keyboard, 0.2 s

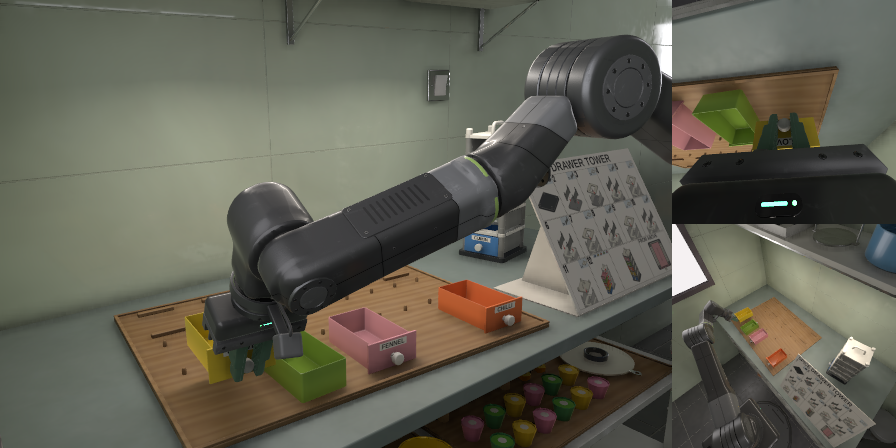R -119 330 611, -23 89 39, -86 0 -51, 17. Base. Camera 410, -1 24 97, 100 3 0

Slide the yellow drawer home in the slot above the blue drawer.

> d15 r26 w35 e4 x16
